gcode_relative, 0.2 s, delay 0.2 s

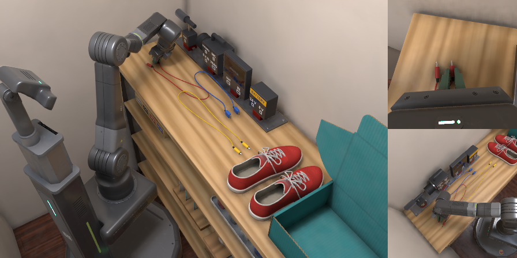R 564 172 15, 5 50 -87, 99 -11 0, 11. Camera -485 -848 1110, 54 42 -73, 59 -81 -3

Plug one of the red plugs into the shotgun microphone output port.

G91 G1 X2.9 Y-1.2 Z5.8 A0.0 B0.1 C-4.1 S0.0
